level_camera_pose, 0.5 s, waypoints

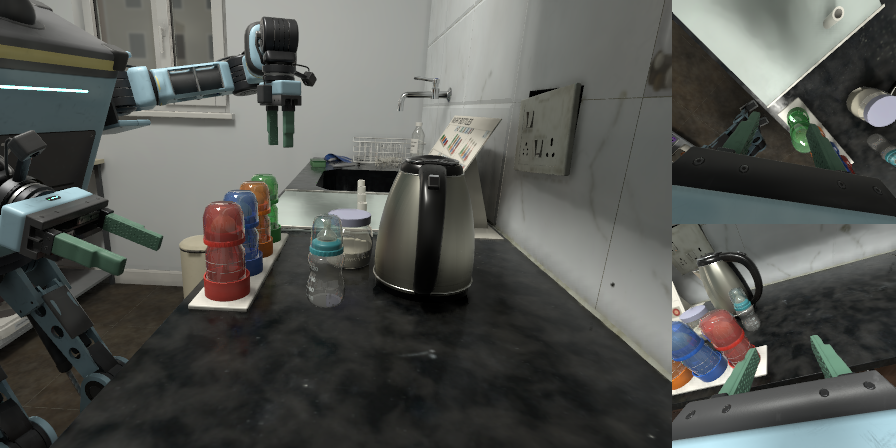R -236 171 457, 93 35 -8, -8 0 -100, 72. L -119 71 897, 1 100 -1, 54 -1 -84, 66. Base. Camera 276, 1 27 96, 100 -3 0
R441543364593535492492500400072 L470518474501600499554499416066 B500500500

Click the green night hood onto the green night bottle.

L474516486501600499554499416066
